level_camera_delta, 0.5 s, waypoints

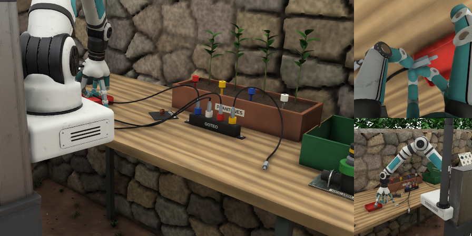R -298 425 1443, -14 99 9, 54 0 84, 5, tips 0 -12 132, 88 -29 146, 7 10 132, -4 6 132, -97 -31 142. Base. Camera 476, 1 33 95, 100 -4 0

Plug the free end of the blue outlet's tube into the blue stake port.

R509500520505557506495t500514488i501500500m492488489r508489489l500500500 B500500500
